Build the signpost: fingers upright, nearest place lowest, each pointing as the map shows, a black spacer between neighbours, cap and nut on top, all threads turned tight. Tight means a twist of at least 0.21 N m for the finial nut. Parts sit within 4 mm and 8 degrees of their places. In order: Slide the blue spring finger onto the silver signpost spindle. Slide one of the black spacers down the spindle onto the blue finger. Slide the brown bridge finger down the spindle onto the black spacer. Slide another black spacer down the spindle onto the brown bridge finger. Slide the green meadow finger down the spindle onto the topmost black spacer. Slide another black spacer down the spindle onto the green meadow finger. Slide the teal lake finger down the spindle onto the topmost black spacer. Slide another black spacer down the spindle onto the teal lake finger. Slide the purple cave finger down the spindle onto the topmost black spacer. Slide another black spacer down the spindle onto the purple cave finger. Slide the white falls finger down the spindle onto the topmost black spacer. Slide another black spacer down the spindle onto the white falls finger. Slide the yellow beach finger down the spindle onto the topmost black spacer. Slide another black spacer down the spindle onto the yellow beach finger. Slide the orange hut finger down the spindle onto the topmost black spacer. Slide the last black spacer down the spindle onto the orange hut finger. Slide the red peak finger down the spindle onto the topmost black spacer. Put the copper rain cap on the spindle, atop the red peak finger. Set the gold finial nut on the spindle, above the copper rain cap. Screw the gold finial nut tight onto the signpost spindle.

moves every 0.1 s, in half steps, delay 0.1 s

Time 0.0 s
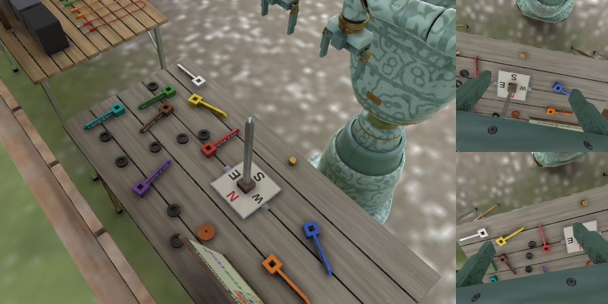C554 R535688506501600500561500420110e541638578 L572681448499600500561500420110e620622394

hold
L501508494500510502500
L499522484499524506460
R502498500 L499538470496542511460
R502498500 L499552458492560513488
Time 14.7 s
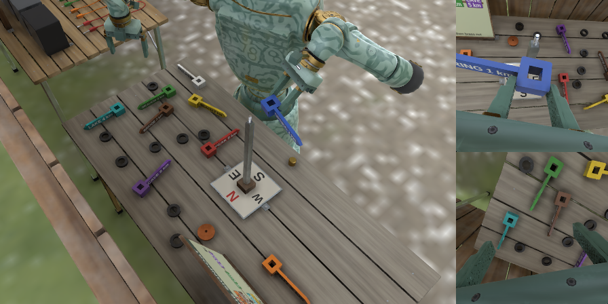C554 R410727518499600498599500483110e399688588 L529693429444578471454500589043e621691448

L430444467487470518500
L441492471486476516500e459492482
L460530480490484512500e482512491
L480548489e497526494
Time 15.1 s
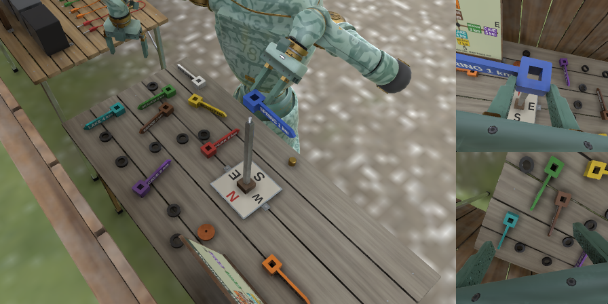C554 R410727518499600499599500483110e399688588 L516685423443568454438501578043e609685443

L495554497e510528500
L502550500
L500540502
L500524502
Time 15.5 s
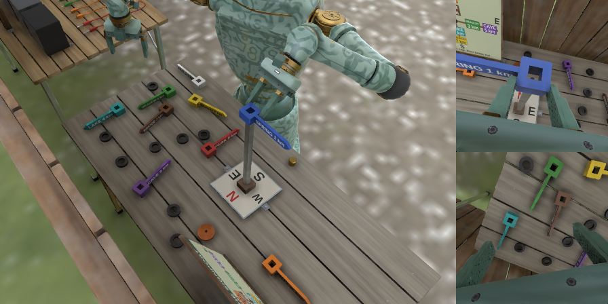C554 R410727518499600498599500483110e399687588 L515695421443566452436501577043e610690442

hold
hold
hold
hold
L500512502
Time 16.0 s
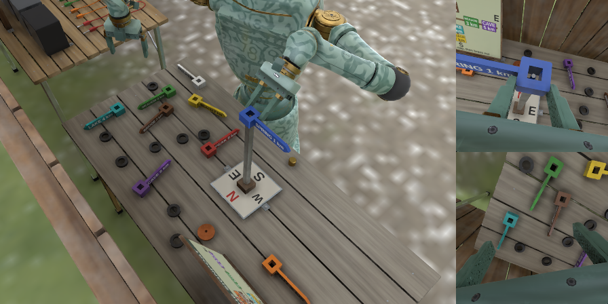C554 R410727518499600498599500483110e399687588 L515698422443567452436501577043e611692442

L502528502
L502542500
L502556500
L500582502
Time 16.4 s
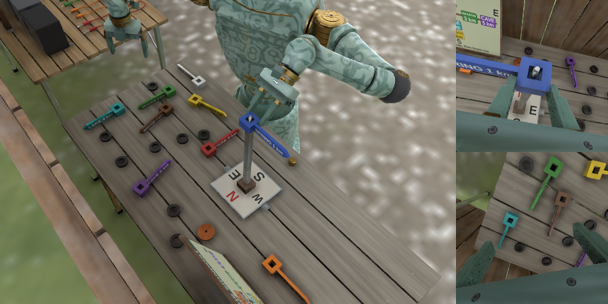C554 R410727518499600498599500483110e399687588 L515705421443567452436501577043e612695443

L500608500
L502622500
L502624500
L500624502
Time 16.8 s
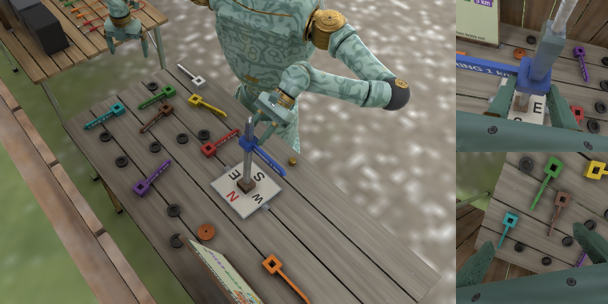C554 R410727518499600498599500483110e399687588 L515729421443567452436501577043e616705445

L500624502
L502622500e502546512
L502622500e498546511
L500620500e494548511
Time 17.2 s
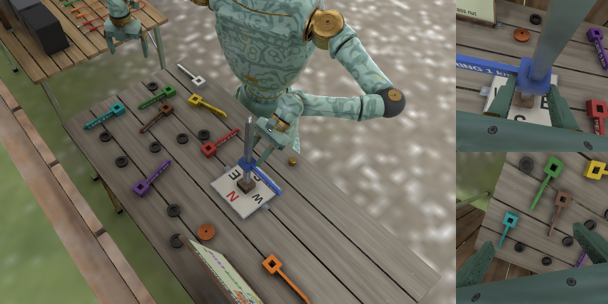C554 R410727518499600498599500483110e399687588 L515756421443567452437501577043e618716448

L500610500498498500500
L502582502
L502552502500500500525
L500522500
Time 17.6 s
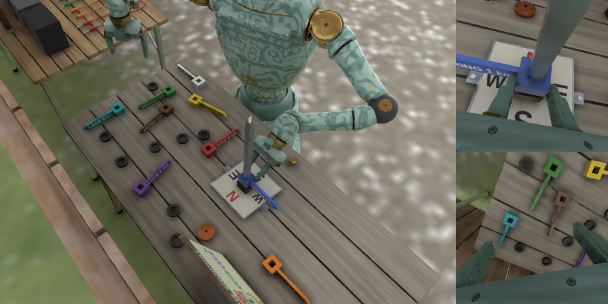C554 R410727518499600498599500483110e399687588 L515778421443566452436501577043e616726450

L500504500
hold
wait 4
L502498500
hold
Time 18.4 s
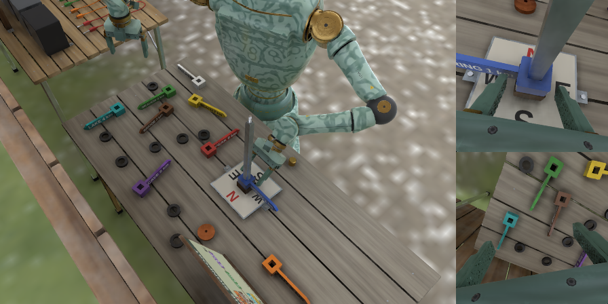C554 R410727518499600498599500483110e399687588 L515779421443567452436501577068e616727450

hold
hold
R497510484501486506500 L514482512
R494524466502470514460 L530464523
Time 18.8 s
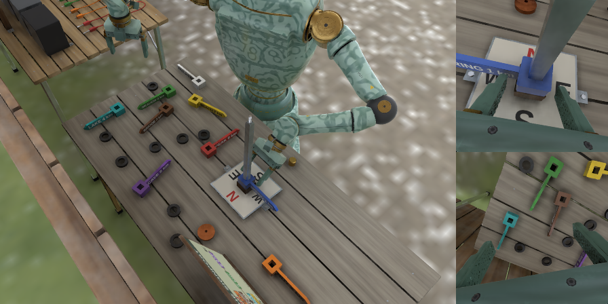C554 R410727518499600498599501484110e399687588 L515779421443567452436501577068e616727450

R493538444502454522460 L543456527502500498500
R492548428500440526463 L554456520503502493500
R491556420503432530500 L567472489506506487500
R491556418505432532500 L578492459509508482500
